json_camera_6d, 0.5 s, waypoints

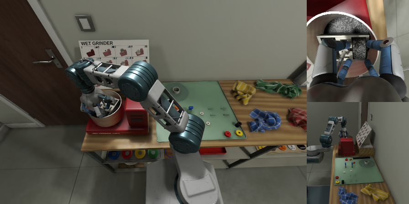R -301 41 720, 0 62 78, -91 32 -26, 65, tips 0 -41 157, 45 0 157, 0 44 157, -42 0 157. Base. Camera 774, 0 -62 -79
{"arm": {"position": [-0.301, 0.041, 0.720], "rotation": [0.411, 0.716, -0.564, -0.912, 0.321, -0.257], "gripper": 0.065, "thumb": [0.000, -0.041, 0.157], "index": [0.045, 0.000, 0.157], "middle": [0.000, 0.044, 0.157], "ring": [-0.042, 0.000, 0.157]}, "base": [0.000, 0.000, 0.000]}

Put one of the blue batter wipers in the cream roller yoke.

{"arm": {"position": [-0.291, -0.015, 0.647], "rotation": [0.402, 0.720, -0.566, -0.916, 0.316, -0.247], "gripper": 0.049, "thumb": [0.000, -0.031, 0.158], "index": [0.036, 0.000, 0.158], "middle": [0.000, 0.035, 0.158], "ring": [-0.031, 0.000, 0.158]}, "base": [0.000, 0.000, 0.000]}
